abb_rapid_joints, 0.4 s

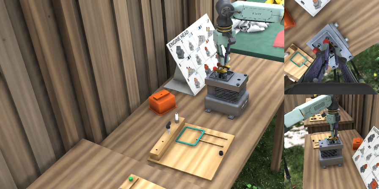R joints 53 111 -70 105 -64 102 -106, 662 36 240, 0 0 -100, -27 -96 0, 14. Torso joints 618. Base. Camera -441 1065 1088, 73 -39 -56, -53 -84 -11
MoveAbsJ [53.0,110.7,-70.5,105.0,-64.2,102.1,-105.8], vmax, fine, tool0;
g_MoveTo 13.9;
Set_torso [617.9];
Set_base [0.0,0.0,0.0];

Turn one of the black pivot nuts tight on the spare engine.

MoveAbsJ [54.1,114.4,-72.8,105.0,-61.7,98.6,-52.4], vmax, fine, tool0;
g_MoveTo 0.2;
